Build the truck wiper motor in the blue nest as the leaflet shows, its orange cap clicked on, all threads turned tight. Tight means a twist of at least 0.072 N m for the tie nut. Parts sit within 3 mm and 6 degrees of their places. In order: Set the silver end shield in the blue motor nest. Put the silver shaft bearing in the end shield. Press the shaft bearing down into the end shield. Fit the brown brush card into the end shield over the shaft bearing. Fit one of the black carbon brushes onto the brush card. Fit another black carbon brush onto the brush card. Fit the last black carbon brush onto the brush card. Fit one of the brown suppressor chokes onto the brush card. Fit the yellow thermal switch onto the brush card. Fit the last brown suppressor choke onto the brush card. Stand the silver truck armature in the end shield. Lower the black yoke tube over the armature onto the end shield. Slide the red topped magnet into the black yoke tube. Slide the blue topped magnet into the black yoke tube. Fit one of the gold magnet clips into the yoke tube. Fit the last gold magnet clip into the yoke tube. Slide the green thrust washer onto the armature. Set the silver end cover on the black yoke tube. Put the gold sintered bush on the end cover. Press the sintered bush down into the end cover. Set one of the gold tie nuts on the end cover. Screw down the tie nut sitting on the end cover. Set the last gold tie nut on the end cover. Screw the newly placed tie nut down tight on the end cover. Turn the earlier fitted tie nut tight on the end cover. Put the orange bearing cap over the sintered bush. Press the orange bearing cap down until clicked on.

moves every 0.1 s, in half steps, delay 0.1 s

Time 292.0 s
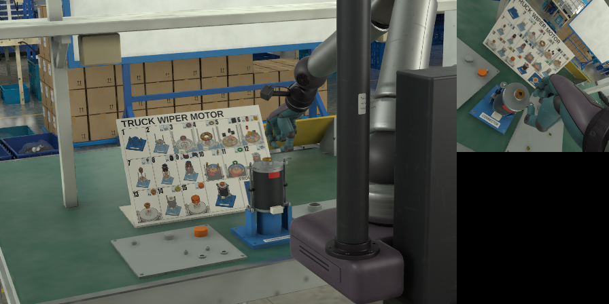C514 R528612701500600502452499588011t518528607i518566607m506543572r490540565l479539559e590511621

R613562503501460502500e679620520
R606572503501462502500e663636514
R600580502500462500500
R592590502500464500500
R583596502500466500500
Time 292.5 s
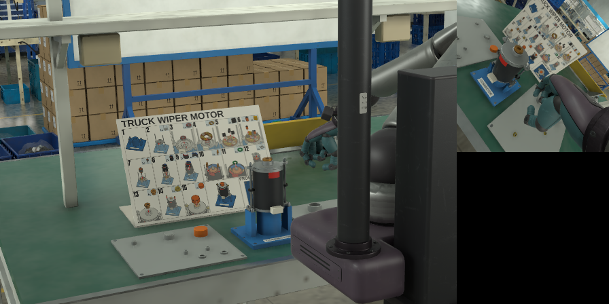C514 R553626703499600501427498569012t518528607i518566607m506543574r490540566l479539559e627537625

R573602501500472500500
R562604500502476499500
R543600499502482499500
R529590499e519576507
R514568498499494498500e509554510
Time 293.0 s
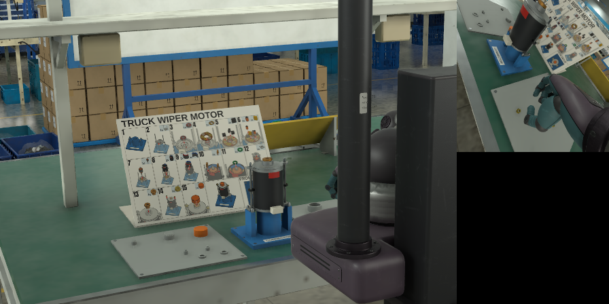C514 R569649704498600501414498552012t518528607i518566607m506543574r490540566l479539559e643565625

R506548498
R499526498
hold
hold
R499498498
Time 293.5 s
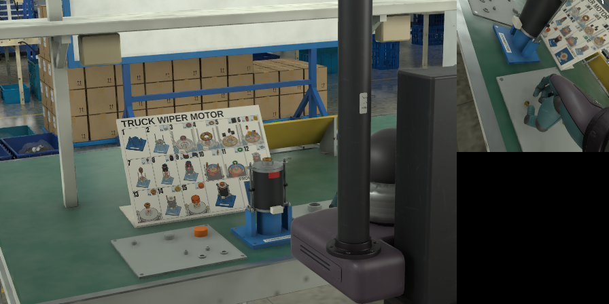C514 R571660704499600501413498549012t518528607i518566607m506543574r490540566l479539559e644572627

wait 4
R497498497
hold
hold
hold
R498510499
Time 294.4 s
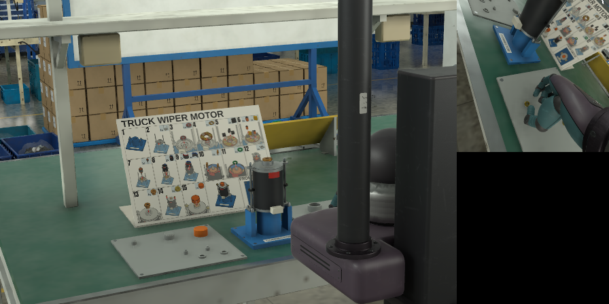C514 R570659704499600501413498549012t518528607i518566607m506543574r490540566l479539559e644572627

R498522499
R498528499
R499526498
R499516498
hold
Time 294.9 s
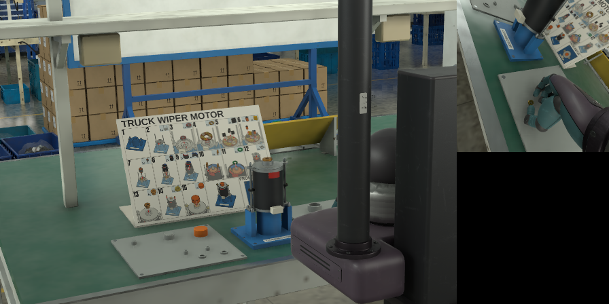C514 R570664704499600501413498549012t518528607i518566607m506543574r490540566l479539559e643574628

hold
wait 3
R499500498t500505500i500496501
hold
Ri501495500
Rt500502500i501495500
